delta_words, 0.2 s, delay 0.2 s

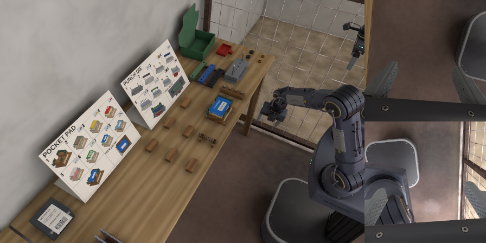R 792 844 1080, 0 100 0, 50 0 86, 110. L 420 1086 906, -6 98 17, 92 12 -38, 77. Base. Camera 1196, 0 77 64, 100 0 0

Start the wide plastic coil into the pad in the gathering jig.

R near 1 L left 54 down 24 near 28 tipaway 26 ccw 19 tipleft 7 close 46 B500500500
